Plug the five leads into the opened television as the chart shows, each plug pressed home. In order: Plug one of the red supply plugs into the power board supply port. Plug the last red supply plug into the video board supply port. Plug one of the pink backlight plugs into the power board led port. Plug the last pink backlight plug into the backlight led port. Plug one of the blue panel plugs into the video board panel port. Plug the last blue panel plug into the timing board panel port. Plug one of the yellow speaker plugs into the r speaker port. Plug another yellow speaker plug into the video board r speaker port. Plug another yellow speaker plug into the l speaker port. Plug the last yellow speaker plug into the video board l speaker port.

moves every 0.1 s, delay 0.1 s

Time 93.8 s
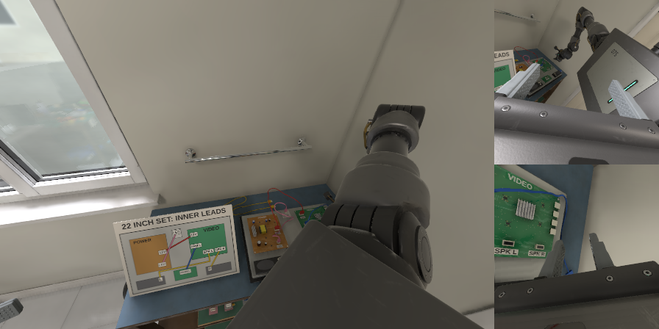C537 R608658367542569559553429546040e597546355 L433563253586507551550462422110e367597164 E454538

R514500499495506495500
R513501498495506495500
R513501499495505495500
R512502498495505495500
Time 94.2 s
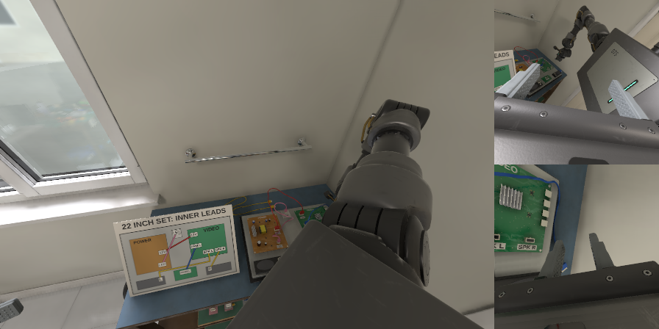C537 R612658367550570551552428547040e598547354 L433563253586507551549462422110e367597164 E454538

R517504497492508495500
R525507494485514495500
R531510490479519497500
R530512486477522501500
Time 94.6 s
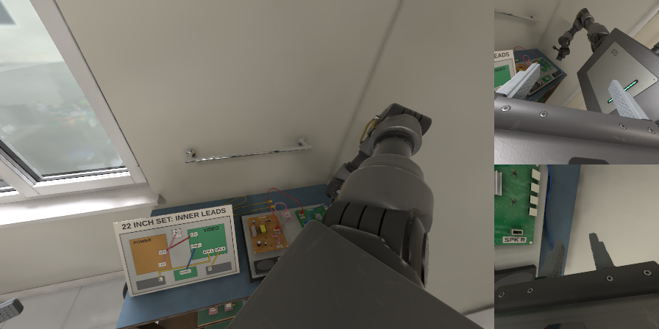C537 R620660365561573533554432550040e600549353 L433563253586507551549462422110e367597164 E454538

R526514484476521505500
R522515484476520509500
R518516484476518512500
R517516483476517514500
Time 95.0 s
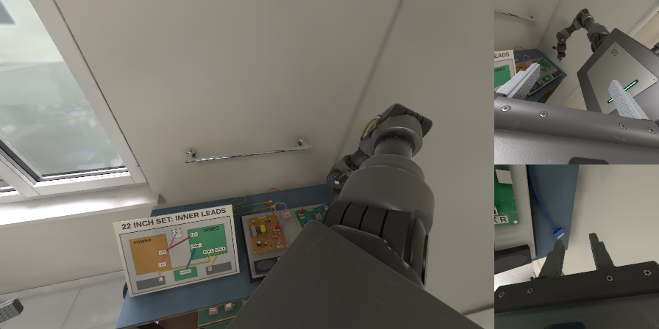C537 R630666359558581490573454551040e601551352 L433563253586507551550462422110e367597164 E454538

R515517482477515514500
R514517484480513514500
R512517484483512513500
R510517485487509511500
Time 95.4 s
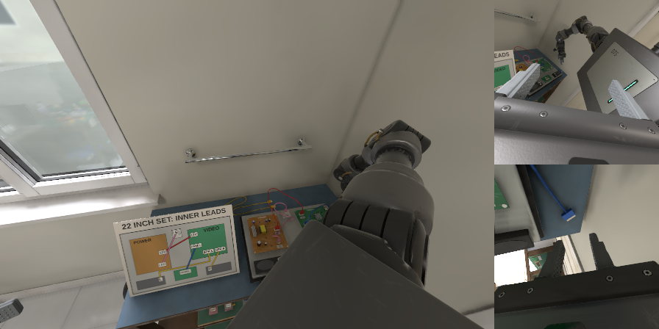C537 R637672353536582456588485545040e605568347 L433563253586507551550462422110e367597164 E454538

R507518486490507509500e488560496
R505517490493503505500e480547502
R502516495497501502500e481534504
R503510497e490519502
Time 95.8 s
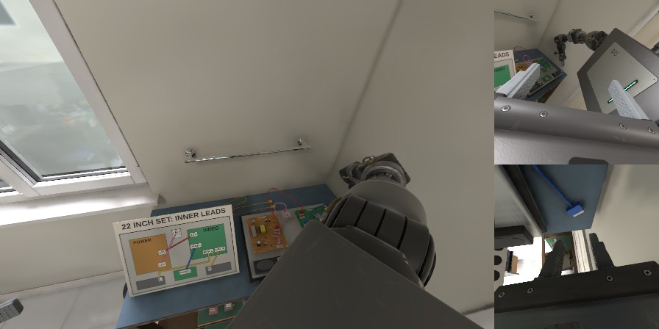C538 R639680348523579443593501538040e600588346 L433563253586507551550462422110e367597164 E454538

Re496507501
R502500500
hold
hold
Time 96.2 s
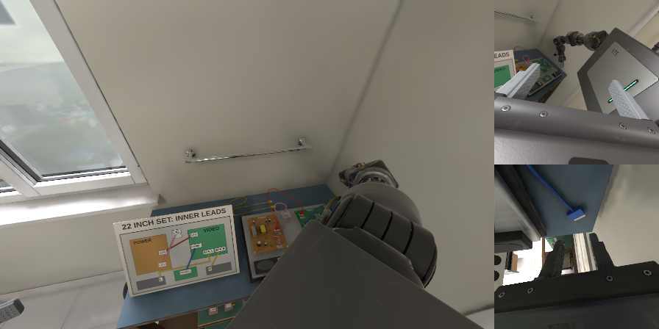C537 R640682347523579443593500538040e598590346 L433563253586507551549462422110e367597164 E454538

R501503500500496499495e505494501
R502506499499492499500e506491499
R503508497499488500500e507490499
R503509498499486499500
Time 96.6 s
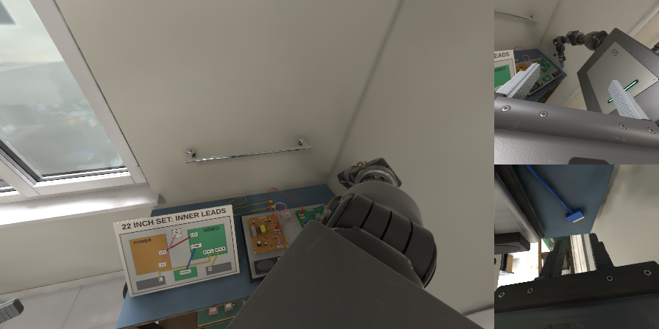C537 R640683347528578444590500544035e600587346 L433563253586507551549462422110e367597164 E454538

R504509499498484499500
R503512499498483499500
R503514500498486499500
R502516499499489499500
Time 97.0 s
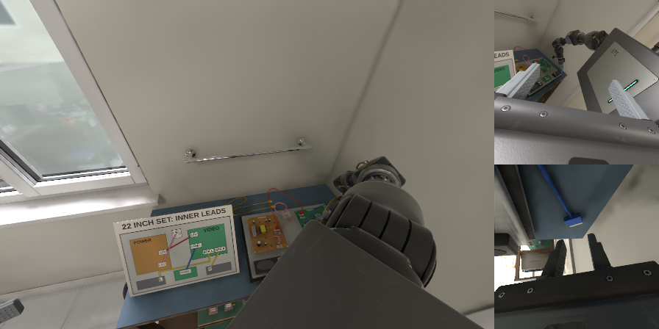C537 R642687347540576450578500563035e601587346 L433563253586507551549462422110e367597164 E454538

R501516499499494499500
R501514499
R500512500
R500509500
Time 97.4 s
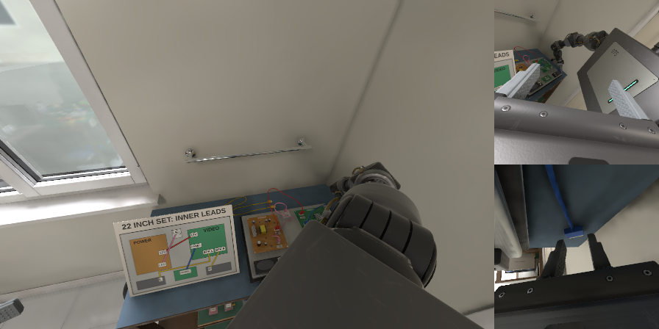C537 R642693346545575452573500568035e598594345 L433563253586507551550462422110e367597164 E454538

R500505500
hold
hold
hold
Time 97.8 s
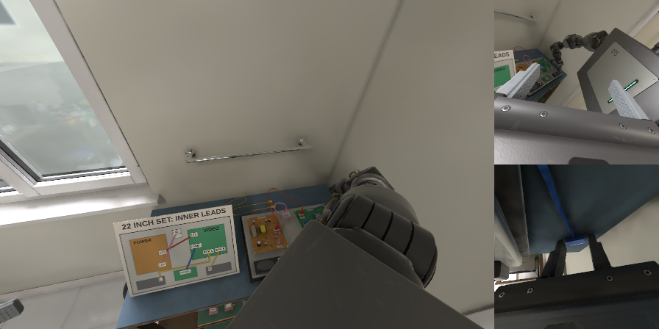C537 R642695346545575452573500568035e597596345 L433563253586507551550462422110e367597164 E454538

R500500500500500500465
hold
hold
hold
hold
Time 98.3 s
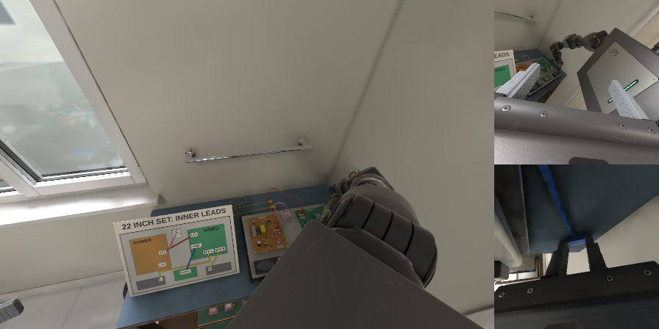C537 R642695346545575452573500568027e597596345 L433563253586507551549462422110e367597164 E454538

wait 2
Re503502496
Re504505493
Re504507491
hold
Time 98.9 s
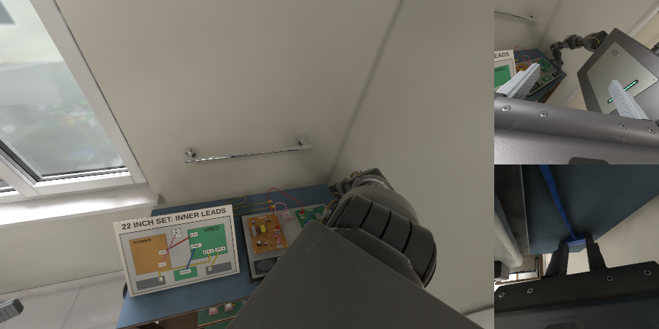C537 R642695346545575452573500568027e598597343 L433563253586507551549462422110e367597164 E454538

Re502507492
Re502508492
Re503508491
Re502507492
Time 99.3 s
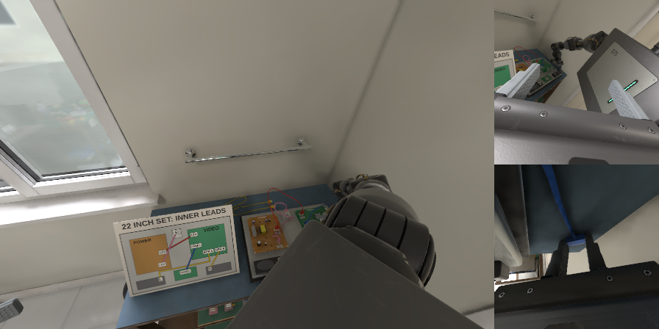C537 R642695346545575452573500568027e599600340 L433563253586507551549462422110e367597164 E454538

hold
Re501506493
Re502507492
hold
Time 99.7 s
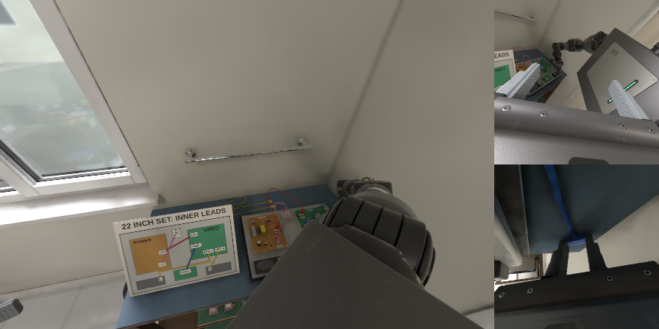C537 R642695346545575452573500568027e600603337 L433563253586507551549462422110e367597164 E454538

Re503506492
Re503507490
hold
Re503505492
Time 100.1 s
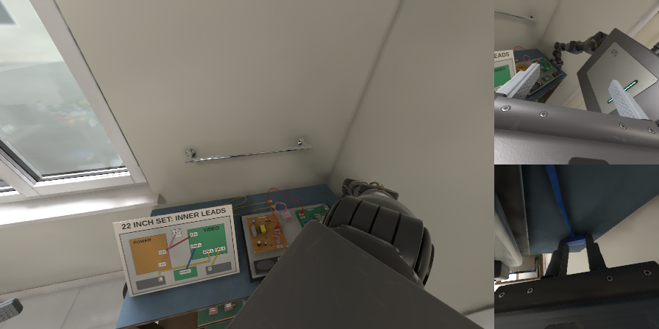C537 R642695346545575452573500568027e601605334 L433563253586507551549462422110e367597164 E454538

R499496506502499500500
R498491504501499500500e506485505
R499485501500500500500e508477510
R499484496e508475511
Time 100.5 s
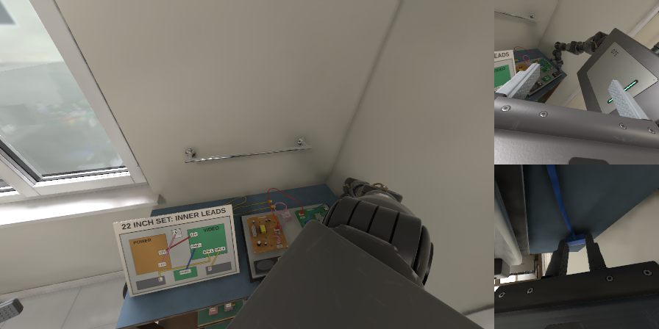C537 R641693347546576453572499569027e603600336 L433563253586507551549462422110e367597164 E454538

R496478499501500500500e515466507
R491468503503498501500e520449509
R488464505504496501500e516438514
R486472504505496502500e507440516
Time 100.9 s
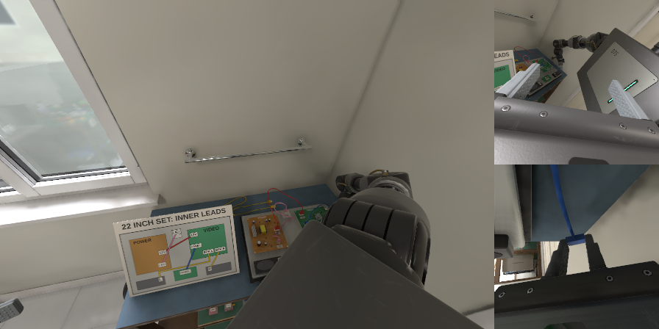C538 R639683348546577456571497570027e609582340 L433563253586507551549462422110e367597164 E454538

R488482505506495502500e493444524
R487487506507494503500
R486489504506494503500e455445546
R483489499504495504500e453459538
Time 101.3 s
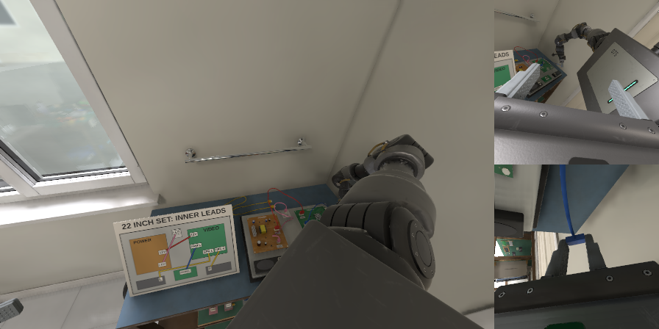C537 R635675350548581467566492575027e600559353 L433563253586507551549462422110e367597164 E454538

R483487500506495504500e466466524 Le500498499
R476483503512493508500e474460514
R468480503518491512500
R459478501521492516500
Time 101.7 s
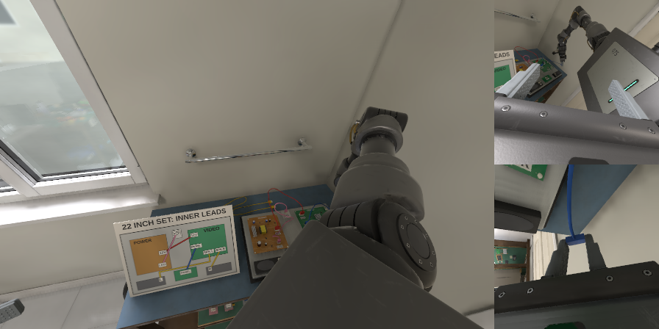C538 R624668350542590485558487580027e588544360 L433563253586507551549462422110e367597164 E454538

R454482498522495519500
R451486496522499521500
R450490494522503523500
R449494492521507525500
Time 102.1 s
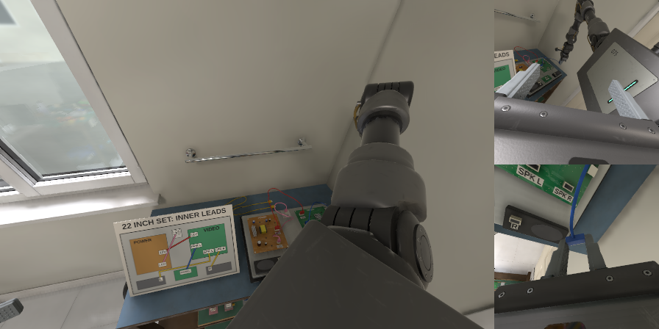C537 R609662349521597510560480577027e590533357 L433563253586507551549462422110e367597164 E454538

R449497490521510526500
R450500488520514525500e534541485
R453502486519516523500e536560482
R468503490515513516500
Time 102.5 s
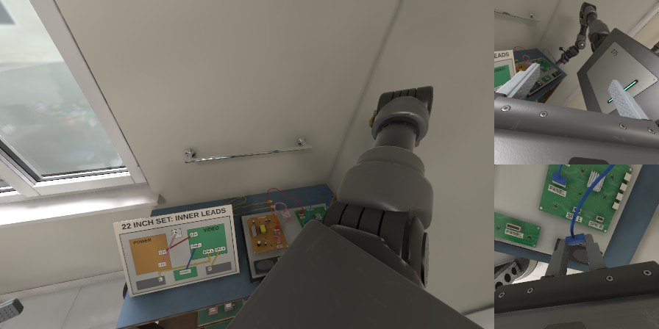C537 R588661345492593535578484560027e601545351 L433563253586507551549462422110e367597164 E454538

R482504494510508509500
R490504497505504505500
R492503497503503504500
R492503497503503503500
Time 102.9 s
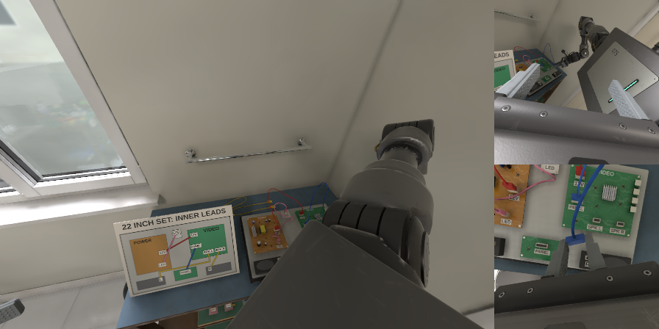C537 R580662342485586548586488549027e607558347 L433564253586507551549462422110e367597164 E454538

R492502497504503503500
R492502497504504503500
R493502497503504503500
R493502497503504503500
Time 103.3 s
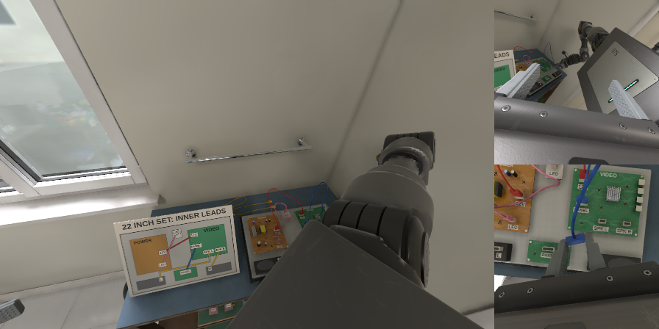C537 R578663341484584552589489544027e610565343 L433564253586507551549462422110e367597164 E454538

R490503496503503504500
R488505494503503504500e512520484
R492503496503503504500e515513479
R493503494506507504500e525523461
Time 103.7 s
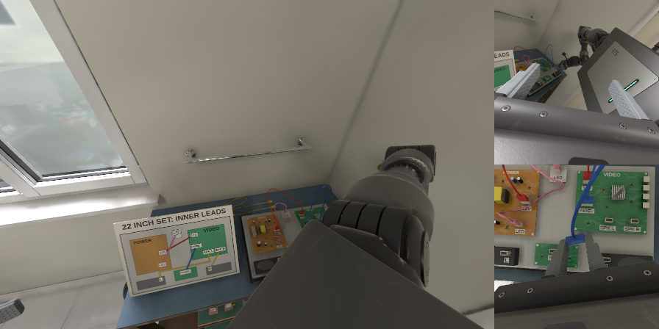C537 R574664339482581556591492540027e614572337 L433563253586507551549462422110e367597164 E454538

R483508491510512508500e532546432
R476515487513515510500e530565407
R477521486512513509500e517564404
R480524487509510506500e503553419
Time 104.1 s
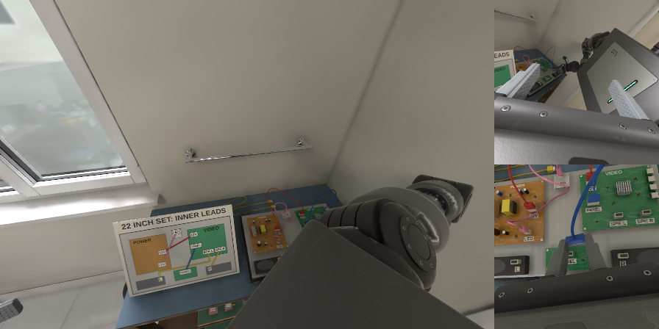C537 R566669335485570570597498522027e624592306 L433563253586507551549462422110e366597164 E454538

R486524492505505503500e497534446
R492521496e497518468
R497513499
R499505499
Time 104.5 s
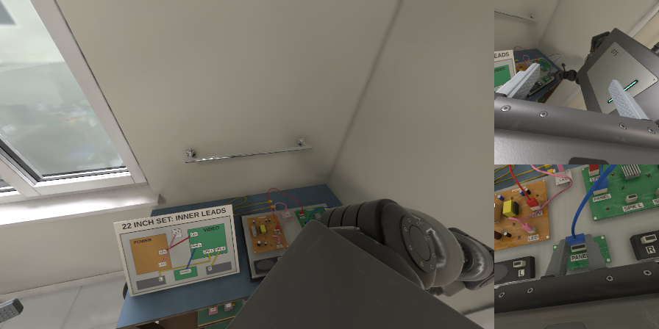C537 R563677332487566574598500518027e623602290 L433563253586507551549462422110e367597164 E454538

hold
hold
hold
hold
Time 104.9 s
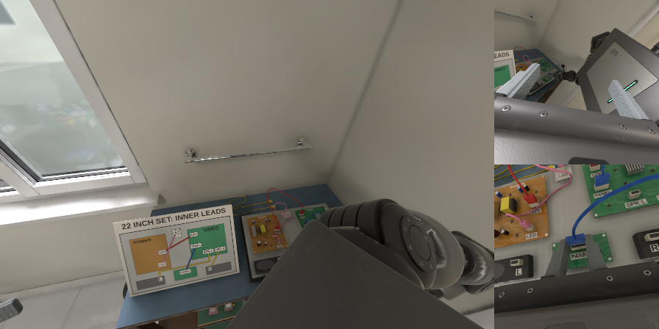C537 R563677332487566574598500518027e623602291 L433563253586507551550462422110e367597164 E454538

hold
hold
hold
hold
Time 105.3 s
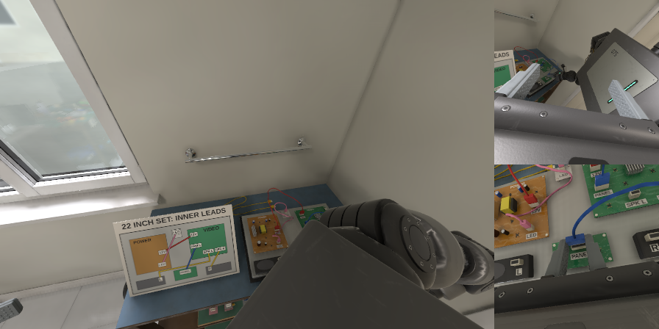C537 R563677332487566574598500518027e623602291 L433563253586507551549462422110e367597164 E454538

hold
hold
hold
R500502500
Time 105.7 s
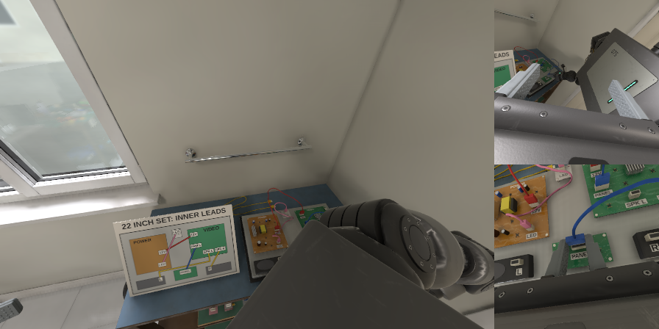C537 R563677332487566574598500518027e623602291 L433563253586507551549462422110e367597164 E454538

R500505501500501500500e500502493
R499507501e500503489
R500507500e500502489
R500507499
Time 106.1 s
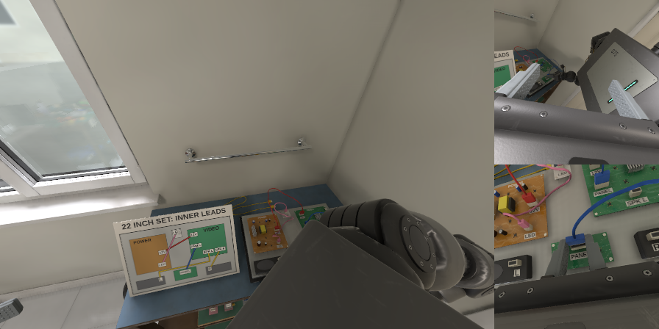C537 R562680333487566574599500517027e623603287 L433563253586507551549462422110e367597164 E454538

R500507500
R500507500
R500507500
R500508500
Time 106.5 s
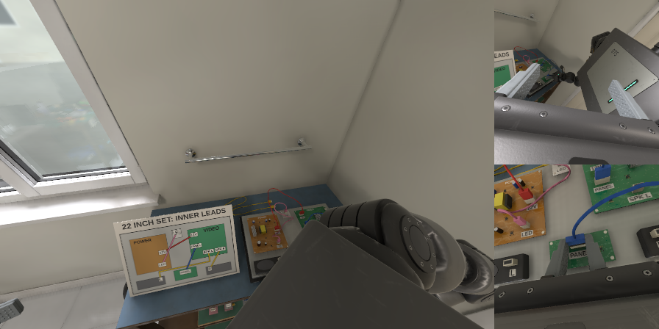C537 R562682333487566574599500517027e622604287 L433563253586507551549462422110e367597164 E454538

R500509500
hold
hold
R501503500
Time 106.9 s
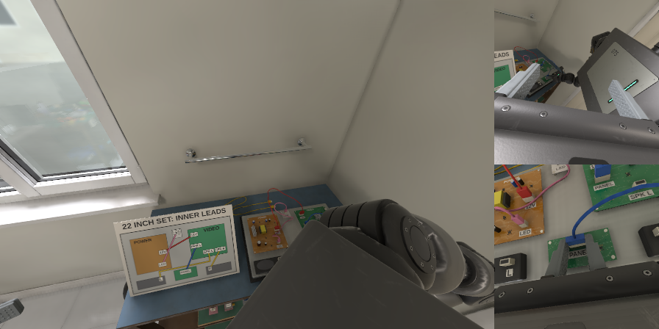C537 R562683333487565575599500517027e622605287 L433563253586507551549462422110e367597164 E454538

R501500500
R500499500
hold
R500498500
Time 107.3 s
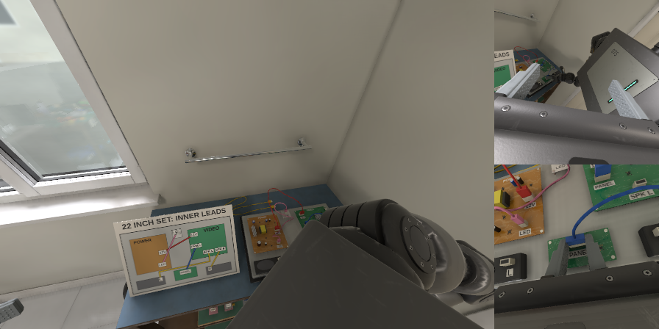C538 R562683332487566574599500517027e622604286 L433563253586507551549462422110e367597164 E454538

hold
hold
hold
hold
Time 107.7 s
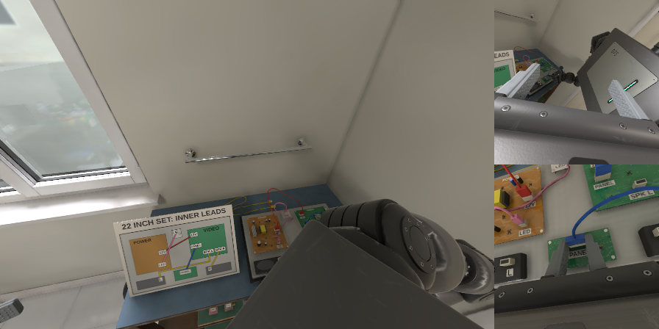C538 R562683332487567574599500517027e622604287 L433563253586507551549462422110e367597164 E454538

hold
hold
hold
hold
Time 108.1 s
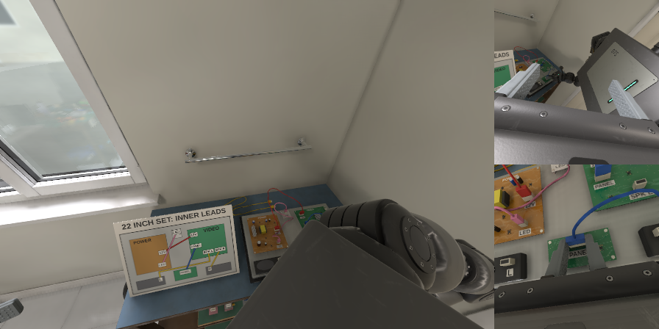C537 R562683332487567573599500517027e622604287 L433563253586507551549462422110e367597164 E454538

R500500500500500500500
hold
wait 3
R500500500500500500514
R500500500500500500513
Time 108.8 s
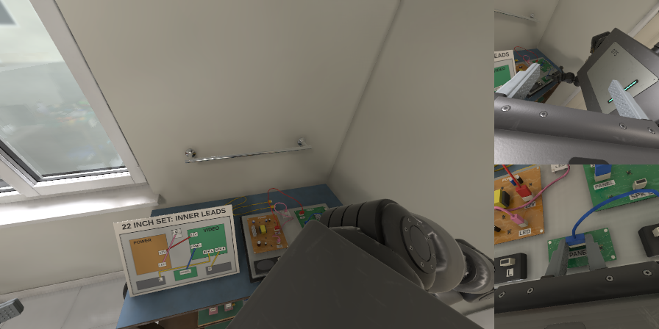C537 R562683333487567573599500517027e622604287 L433563253586507551549462422110e367597164 E454538

hold
hold
R501496495
R503488487501500500500
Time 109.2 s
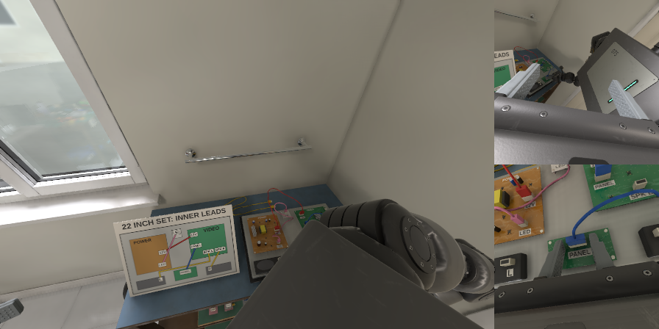C537 R562683333487567573599500517040e622604287 L433563253586507551549462422110e367597164 E454538

R504478480
R504469477
R498463489503497499500e509483476
R487461516507491495500e506489492
